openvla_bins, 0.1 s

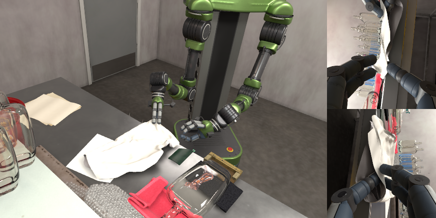R -31 57 1046, -2 68 -73, 7 -73 -68, 0, tips 0 -6 146, 12 6 147, -12 4 147. L 87 104 1018, -89 10 -45, -16 85 51, 15, tips 0 17 145, 12 -16 147, -12 -16 147. Camera 1403, 7 -83 -55

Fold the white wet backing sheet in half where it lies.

128 128 128 128 128 128 0 128 128 128 128 128 128 128 128 128 128 128 128 128 128 128 31 128 128 128 128 128 128 128 128 128
